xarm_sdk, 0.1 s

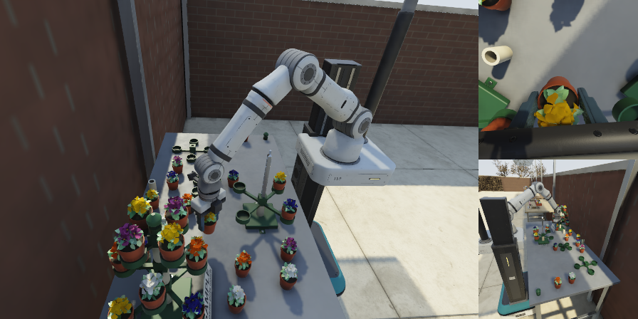R 330 -547 859, 0 0 -100, -71 71 0, 55. Base. Camera 914 -534 1506, -83 10 -55, 8 99 7
arm.set_servo_cartesian([330.1, -547.3, 859.1, -179.7, -0.1, -134.9])
arm.set_gripper_position(425)
base.move(0.0, 0.0, 0.0)

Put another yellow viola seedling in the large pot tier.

arm.set_servo_cartesian([311.1, -500.1, 887.9, -179.7, -0.1, -139.9])
arm.set_gripper_position(392)
base.move(-0.2, 0.0, 0.0)
